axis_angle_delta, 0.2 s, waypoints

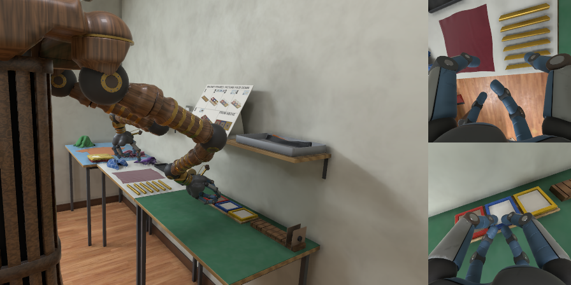R 772 47 78, 80 -26 -54, -60 -41 -69, 18, tips 0 -19 179, 19 0 179, 0 19 179, -19 0 178. L 543 629 195, 30 17 -94, 49 -87 0, 123, tips 0 83 179, 70 0 179, 0 -60 179, 13 0 156. Base. Camera -210 -1042 627, 65 74 -17, 76 -65 5

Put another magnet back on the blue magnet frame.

right position: -0.4 -3.2 0.1; rotation: 0.80 -0.47 -0.38 6.4; gripper: 1.8; thumb: 0.0 0.0 0.0; index: 0.0 0.0 0.0; middle: 0.0 0.0 -0.1; ring: 0.0 0.0 0.0
left position: 0.0 0.0 0.0; rotation: 1.00 0.01 0.06 0.1; gripper: 12.3; thumb: 0.0 0.0 0.0; index: 0.0 0.0 0.0; middle: 0.0 0.0 0.0; ring: 0.0 0.0 0.0
base: 0.0 0.0 0.0
